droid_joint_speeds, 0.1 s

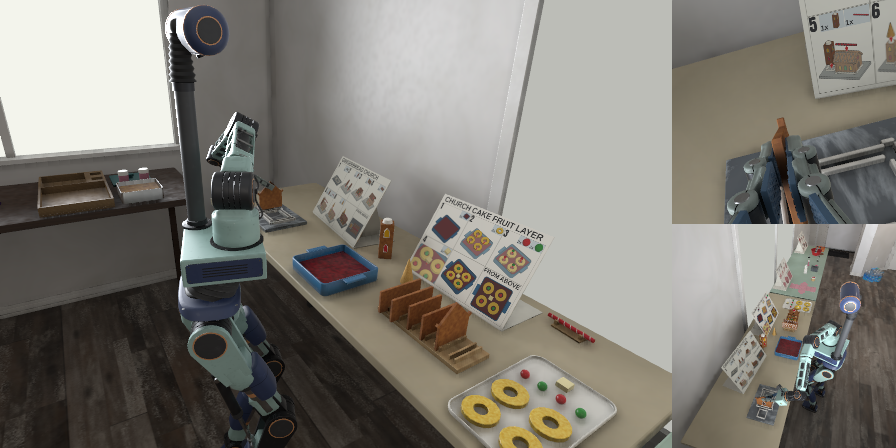R joints -78 68 31 62 -92 75 -62, 214 706 146, 79 23 -58, 28 -96 0, 7. Torso joints 385. Base. Camera -17 -1134 731, 27 88 -38, 96 -27 3

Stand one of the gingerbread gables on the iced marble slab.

[-0.02, 0.04, -0.01, -0.02, -0.01, -0.01, 0.03, 1.00, 0.000, 0.000, 0.000, 0.00]
